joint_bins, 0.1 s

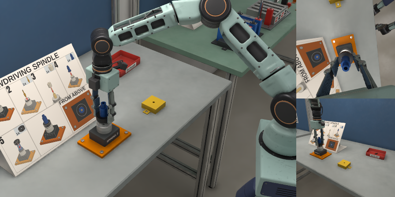R joints 34 54 52 77 -43 69 -45, 622 -42 120, 1 1 -100, -92 39 0, 50. Torso joints 381. Camera 259 983 977, 16 -79 -59, -97 -22 3

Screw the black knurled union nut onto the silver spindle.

124 124 119 128 135 125 167 75 128
